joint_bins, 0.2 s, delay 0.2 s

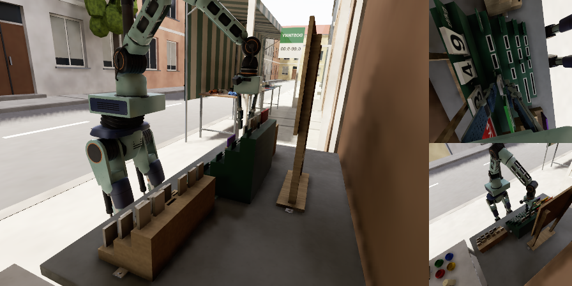R joints 18 39 27 97 -21 49 -71, 552 17 229, 1 1 -100, -100 2 -1, 24. Torso joints 433. Base. Camera 763 -888 422, -33 90 -29, 93 36 4

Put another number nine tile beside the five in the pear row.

144 118 130 138 132 127 114 45 128 128 128 128
